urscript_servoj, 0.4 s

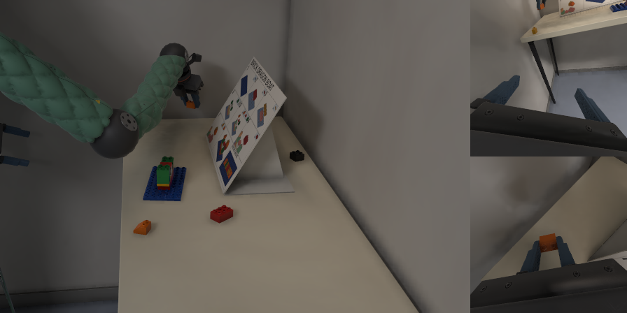R joints 47 5 -59 79 -148 70 18, 864 211 867, 41 33 -85, 64 -77 0, 31. L joints -55 0 0 132 1 -9 151, 327 243 771, 93 0 -37, -17 -88 -43, 110. Torso joints 784. Base. Camera 189 -1499 1471, 41 82 -40, 90 -43 3
servoj([0.8244, 0.0911, -1.0312, 1.3752, -2.5768, 1.2205, 0.3129]) # right
rq_move(184) # right
servoj([-0.9534, -0.0018, -0.0007, 2.3115, 0.0128, -0.1623, 2.6390]) # left
rq_move(0) # left
set_torso([0.784])
set_base([0.000, 0.000, 0.0000])

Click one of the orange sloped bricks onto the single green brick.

servoj([0.7868, 0.2549, -1.0007, 1.6139, -2.4680, 1.2903, 0.2241]) # right
rq_move(255) # right
servoj([-0.9531, -0.0013, -0.0001, 2.3117, 0.0135, -0.1631, 2.6396]) # left
set_base([0.000, 0.000, 0.0005])
